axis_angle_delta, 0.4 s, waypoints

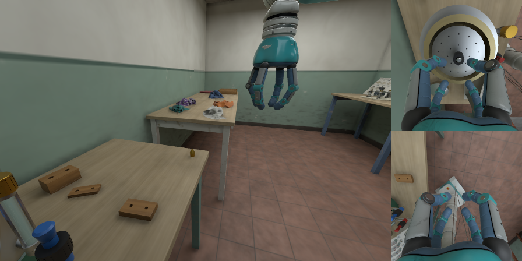R 363 -359 333, -1 1 -100, -99 -15 1, 33, tips 0 -23 123, 23 0 123, 0 23 123, -23 0 123. L 501 257 347, 2 -2 -100, -2 -100 2, 54, tips 0 34 123, 34 0 123, 0 -34 123, -34 0 123. Base. Camera 157 -48 393, 80 -48 -36, -51 -86 0

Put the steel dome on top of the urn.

right position: -0.1 0.0 0.0; thumb: 0.0 -0.1 0.0; index: -0.1 0.0 -0.1; middle: 0.0 0.0 0.0; ring: 0.0 0.0 0.0
left position: -4.2 8.6 -0.6; rotation: 0.91 -0.41 0.04 0.5; gripper: 5.4; thumb: 0.0 0.0 0.0; index: 0.0 0.0 0.0; middle: 0.0 0.0 0.0; ring: 0.0 0.0 0.0
